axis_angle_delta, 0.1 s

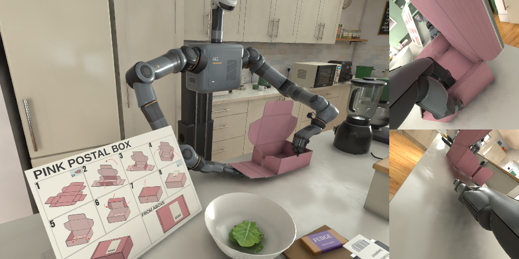R 437 -274 885, 11 26 -96, 35 89 28, 27, tips 58 103 74, 33 140 100, 6 153 101, -22 144 97. L 528 145 967, -1 -8 -100, 20 98 -8, 10, tips 17 -32 123, 25 -60 124, 6 -57 124, -13 -54 120. Base. Camera 1090 -870 1448, -76 55 -35, 57 82 2

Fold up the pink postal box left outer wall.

right position: 0.0 0.0 0.0; gripper: 2.7; thumb: -0.1 0.0 0.0; index: 0.1 0.2 -0.3; middle: 0.0 0.0 0.0; ring: 0.0 0.1 -0.1
left position: 0.0 0.0 0.0; gripper: 3.0; thumb: 0.0 1.3 0.0; index: 0.1 -1.3 0.0; middle: 0.0 -1.4 0.0; ring: -0.1 -1.7 0.1
base: 0.0 0.0 0.0
